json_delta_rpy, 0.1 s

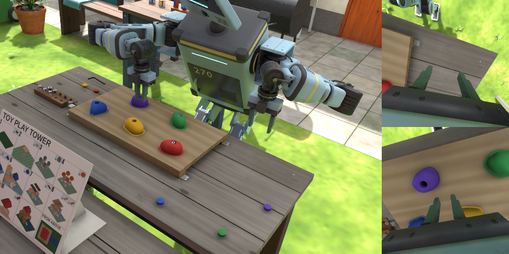R 421 -168 910, 0 1 -100, 8 100 1, 26. L 380 336 955, 0 0 -100, 0 100 0, 62. Base. Camera 1549 665 1684, -75 -39 -54, -51 85 9

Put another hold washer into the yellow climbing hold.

{"right": {"position": {"x": 4.3, "y": -27.5, "z": -0.1}}}
